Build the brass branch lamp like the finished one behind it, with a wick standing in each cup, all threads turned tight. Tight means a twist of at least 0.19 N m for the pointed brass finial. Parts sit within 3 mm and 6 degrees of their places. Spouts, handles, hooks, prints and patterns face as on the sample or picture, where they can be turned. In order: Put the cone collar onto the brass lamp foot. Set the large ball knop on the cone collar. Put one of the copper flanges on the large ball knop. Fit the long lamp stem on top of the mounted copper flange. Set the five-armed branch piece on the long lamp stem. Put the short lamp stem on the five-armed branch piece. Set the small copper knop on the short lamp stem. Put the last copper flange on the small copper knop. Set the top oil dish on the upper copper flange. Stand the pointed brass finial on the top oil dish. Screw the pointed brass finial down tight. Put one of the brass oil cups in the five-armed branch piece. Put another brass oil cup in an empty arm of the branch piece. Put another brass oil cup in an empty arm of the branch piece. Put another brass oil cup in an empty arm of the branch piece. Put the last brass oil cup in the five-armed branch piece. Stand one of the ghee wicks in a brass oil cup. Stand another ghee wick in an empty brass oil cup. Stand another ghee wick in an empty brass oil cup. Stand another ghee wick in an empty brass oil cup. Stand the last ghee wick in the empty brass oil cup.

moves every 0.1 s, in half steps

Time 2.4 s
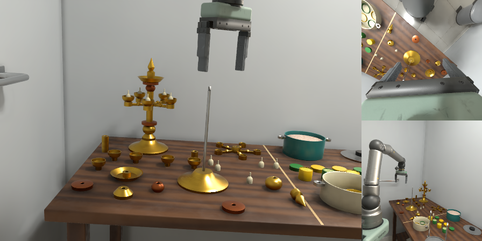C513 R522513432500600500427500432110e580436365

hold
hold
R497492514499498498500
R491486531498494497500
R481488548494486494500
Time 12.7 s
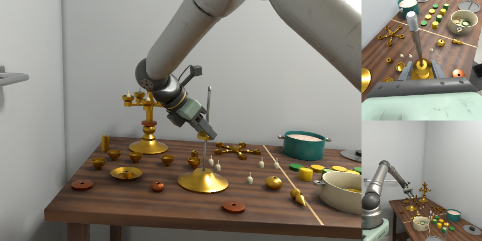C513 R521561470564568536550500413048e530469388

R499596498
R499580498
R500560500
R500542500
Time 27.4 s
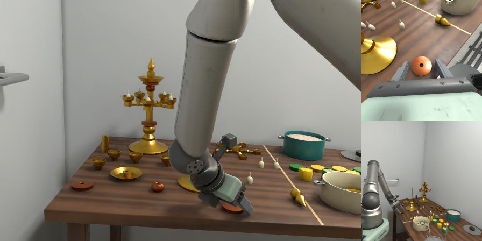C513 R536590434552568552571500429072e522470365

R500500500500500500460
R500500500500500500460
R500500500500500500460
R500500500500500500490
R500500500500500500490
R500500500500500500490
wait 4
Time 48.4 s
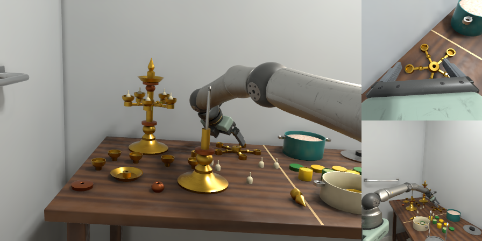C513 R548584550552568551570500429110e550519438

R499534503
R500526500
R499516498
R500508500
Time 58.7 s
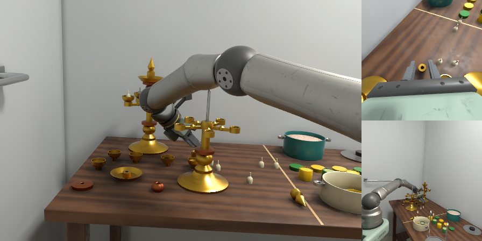C513 R516581516561568540555500417033e529512422

R500528500
R499530498
R499530498
R500524500
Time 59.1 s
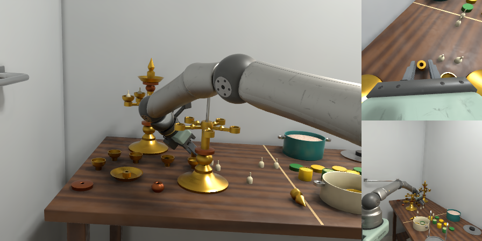C513 R516587516561568540555500417033e529516422

R501516502
R500510500
hold
R500502500
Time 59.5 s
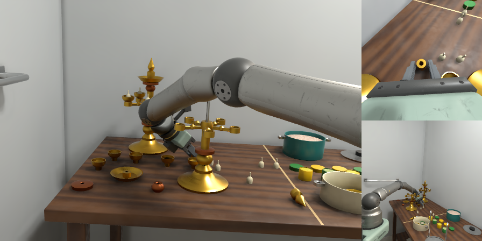C513 R516590516561568540555500417033e529517422

R500500500500500500467
hold
R500500500
hold
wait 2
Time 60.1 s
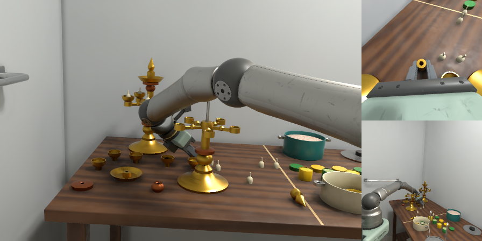C513 R516590516561568540555500417022e529518422

R498482501
R499462503502500499500
R497436507
R496416509501500497500
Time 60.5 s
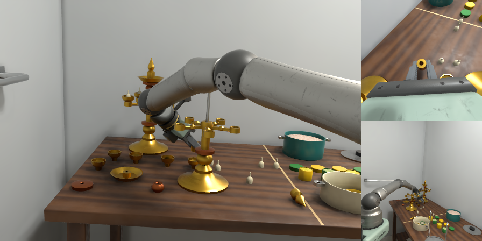C513 R516579517561568541556500417022e529514422

R493402504500500500500
R491398494
R489400476498498504500
R489406460496498505500
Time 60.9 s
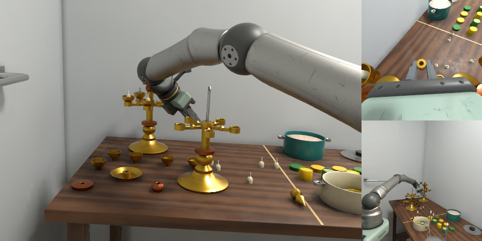C513 R514558514559569541556500417022e531501419

R488414444496500505500e498416452
R486426433
R483436421498504501500
R485444413500506500500
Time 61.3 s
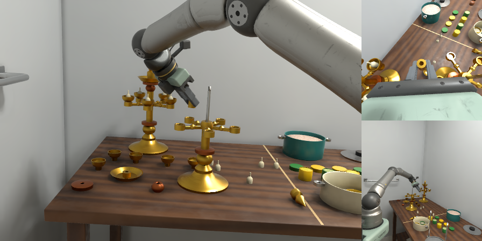C513 R511542498558571539555500417022e530483407

R485452410501506497500
R486454407501506497500
R491454407501506497500
R496450408502506496500
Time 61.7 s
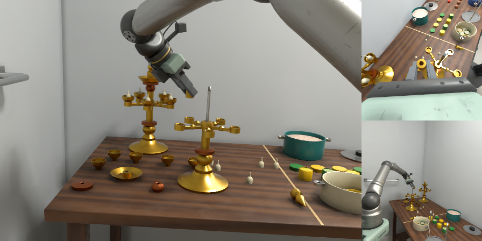C513 R508531477561570537552500415022e532469393

R503446418502506496500
R509446435501506497500
R513454456
R511468476
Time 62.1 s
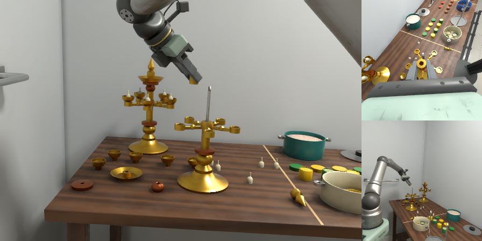C513 R510521464563569536549500413022e536460383

R506484491
hold
hold
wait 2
R508500505
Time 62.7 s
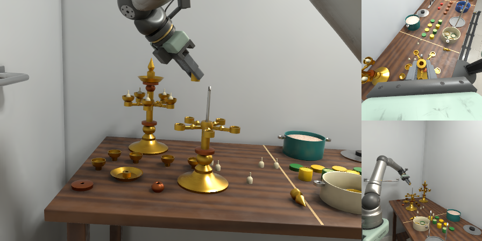C513 R511519464563569536549500413022e537459382

R518500510
R530500517
R533502519
R532502517
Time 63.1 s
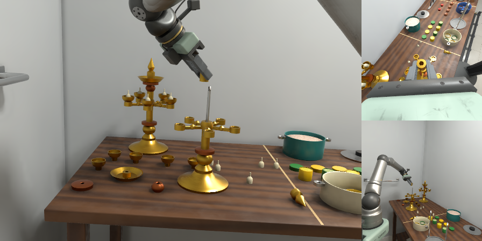C513 R517520468563569536549500413022e540457383

R526504514
R515506509
R508508505
R504508502
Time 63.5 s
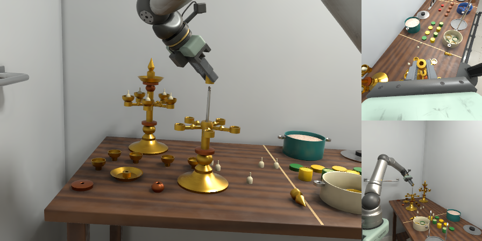C513 R520521469563569536549500413022e541456383

R500508500
R500508500
R500510500
R500512500
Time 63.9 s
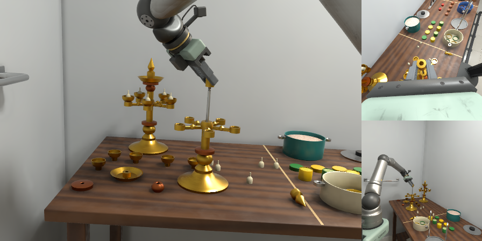C513 R520523469563569536549500413022e541457384

R499514498
R500522500
R500534500
R500548500
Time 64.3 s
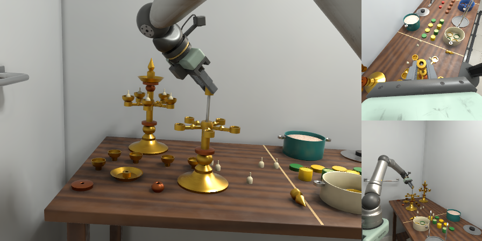C513 R520530469563568536549500413022e540458384

R500558500
R500560500
R500554500
R499540498
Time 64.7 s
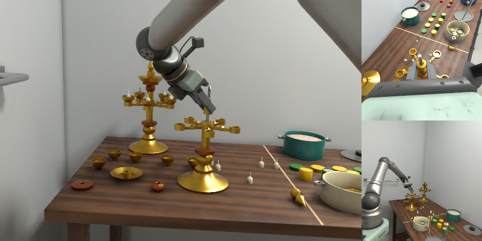C513 R520542469563568536549500413022e536462386

R500528500
R500516500
R500510500
R500506500
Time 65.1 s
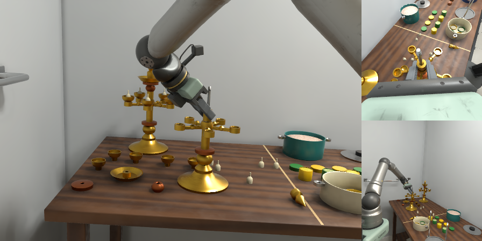C513 R520546469563569536549500413022e535463387

R500506500499500498519
hold
hold
hold
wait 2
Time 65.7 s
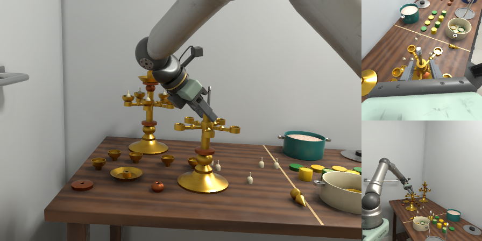C513 R520546469564568536549499413041e534464387

R486492492
R469484484501500502500
R443484477499502506500
R425488472495504508511
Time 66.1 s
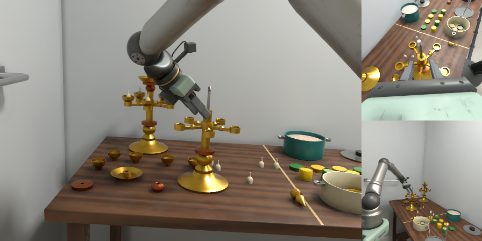C513 R513544466563570535549500413041e533465386

R411506468491506513500
R413528467492508517500
R431556473492510517500
R451576474492510517500e473538510
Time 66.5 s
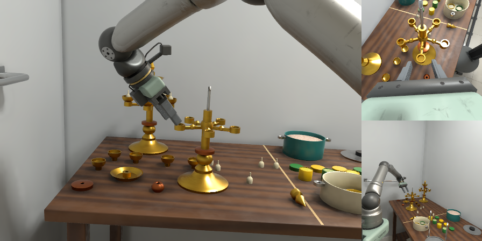C513 R497547460557577529544500410052e527472388

R472592478492510517500
R486598478494510516500
R494596483494510513500
R495586484496508509500
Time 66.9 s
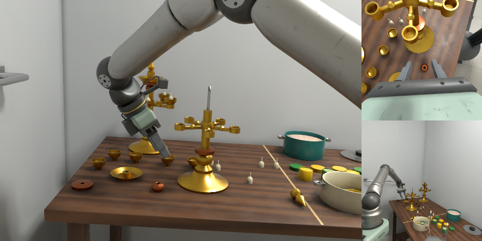C513 R491568455550585520537500407052e523479391

R495564489499504506500
R496540493
R498518497
hold
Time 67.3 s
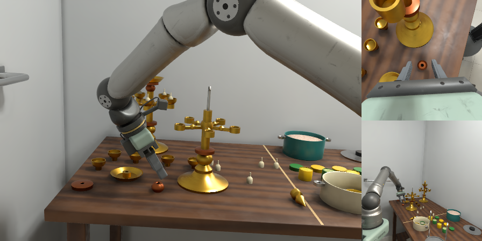C513 R490580453547586517534500406052e521483392

R500500500
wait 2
R500506500
R500512500
R500522500
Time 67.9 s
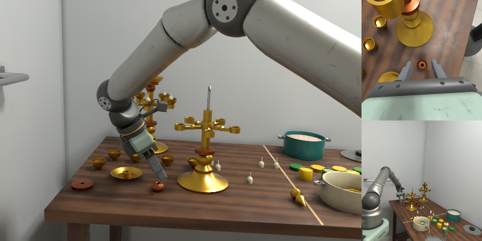C513 R490582453547586518535500406052e521484392

R500528500
R500530500
R500530500
R500524500
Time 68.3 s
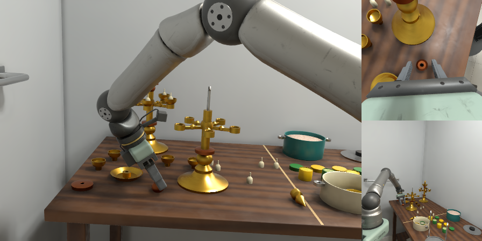C513 R490588453547586517535500406052e519487393

R500516500
R500510500
R500506500
hold
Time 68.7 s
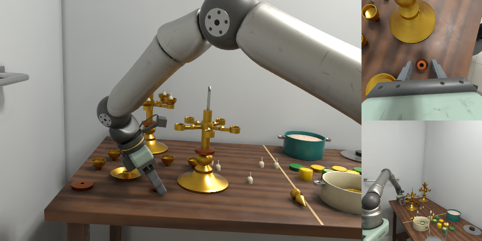C513 R490591453547586517535500406052e518489394

R500500500498500501460
R500500500498500501460
R500500500500500500467
hold
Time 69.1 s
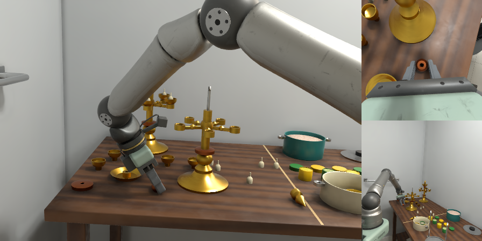C513 R490591453547587517535500406033e519489394

hold
hold
R500480500
R500458500
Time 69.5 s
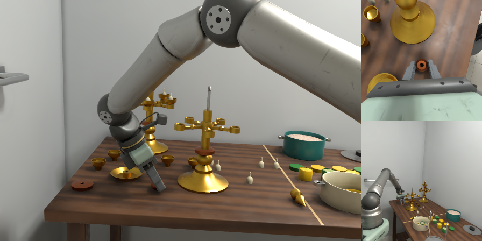C513 R490588453547587517535500406033e519488394

R500430500
R499408498500502500500
R502394496
R507392496500502500500
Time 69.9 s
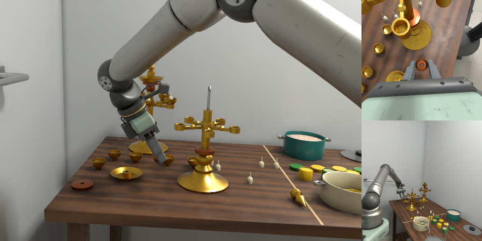C513 R491568453547587517534500406033e524478391

R513392499
R521394503499502498500
R533396515e532458487
R540402526500502500500
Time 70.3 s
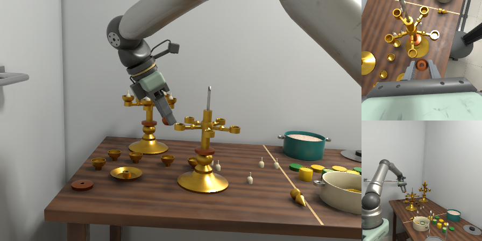C513 R496544455547587516533500406033e532467388

R546410535
R554418544502502499500
R557424545
R553432540
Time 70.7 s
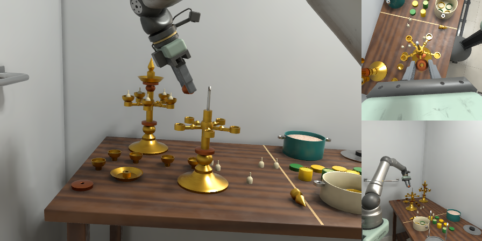C513 R506528463547587516532500405033e540460389

R543450527
R527468516
R513484506499502498500
R504496502
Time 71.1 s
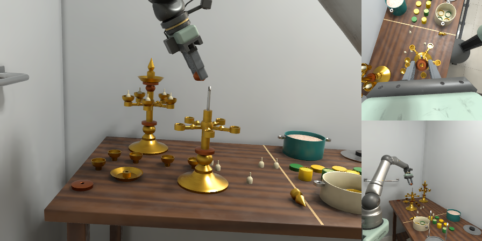C513 R513520467548587515531500405033e544457390

R500500500500500500500
R500500500
hold
hold
hold
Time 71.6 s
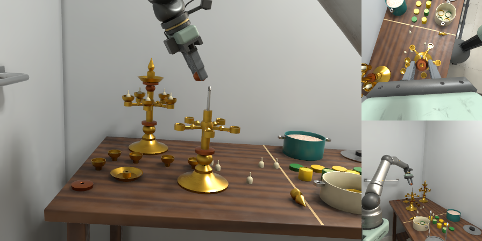C513 R513520467548587515531500405033e544457390

R506500501
R512500504
R520500506
R524500508
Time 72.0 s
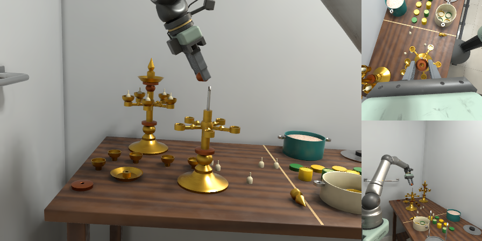C513 R515521467548587515531500405033e545457390

R521502508
R518504505
R511506502
R506506501
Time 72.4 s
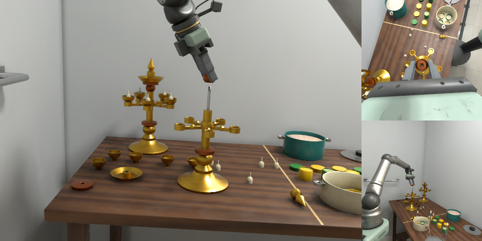C513 R520521469547587515531500405033e547455390

R501508502
R500508500
R500510500
R500510500
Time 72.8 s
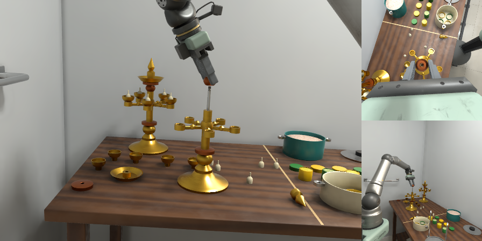C513 R520524469547587515531500405033e547456390

R500512500
R500514500
R500522500
R500530500
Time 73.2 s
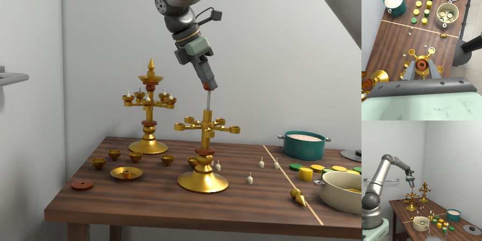C513 R520527469548587515531500405033e546456391

R500540500
R500546500
R500540500
R500528500
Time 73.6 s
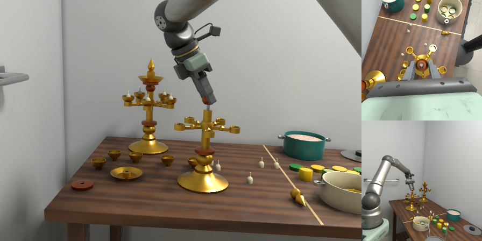C513 R520536469548587515531500405033e545458392

R500516500
R500510500
R500506500
R500504500500500500519
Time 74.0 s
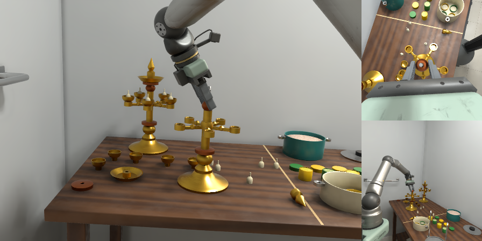C513 R520540469548587515531500405033e544459392

hold
hold
hold
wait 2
R491488496
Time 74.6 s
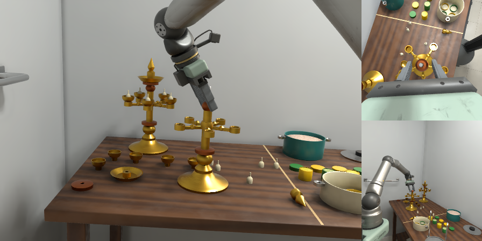C513 R520540469547587515531500405052e544459392

R476478492499502503500
R451478486499504506500
R430488483498506508500
R413510479496510512500
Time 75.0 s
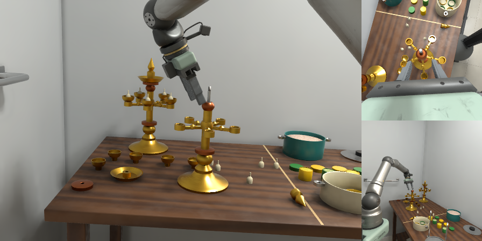C513 R510536466544589513528500404052e541461393

R408532478496512517520
R410548481495512518500
R412554480495514518500
R414558484497514518500
